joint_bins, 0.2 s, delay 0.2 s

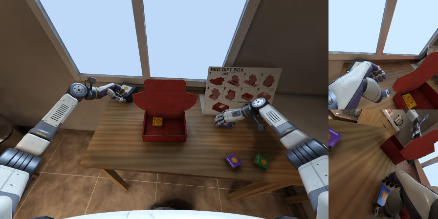R joints 44 40 -46 43 103 -72 -112, 585 -364 20, 17 5 -98, 0 100 5, 74, tips 15 3 124, 21 92 125, 4 92 125, -13 92 122, -27 92 108. L joints 37 40 -33 73 93 -49 10, 654 216 188, -6 -76 -64, -100 8 0, 28, tips 15 -25 125, 21 -69 125, 4 -68 125, -12 -69 122, -28 -71 109. Torso joints 842. Base. Head 0 50. Camera 127 0 709, 64 0 -77, 0 -100 0

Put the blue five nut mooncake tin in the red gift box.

128 128 128 128 128 128 128 158 128 130 128 128 125 128 128 125 128 128 126 128 128 128 128 128 128 128 128 128 128 128 75 128 128 128 128 128 128 128 128 128 128 128 128 128 128 128 128 128 128 128 128 128
